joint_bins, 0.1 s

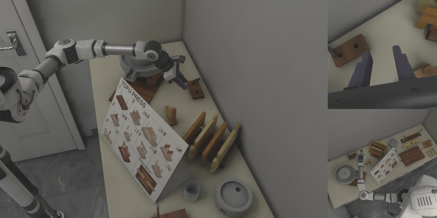R joints -37 82 86 90 102 56 -7, 888 -180 164, 42 -45 -79, -73 -68 0, 34. Torso joints 686. Base. Camera 206 -776 1020, 45 48 -75, 73 -68 0

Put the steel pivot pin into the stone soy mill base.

134 126 129 113 134 124 121 80 128 128 128 128
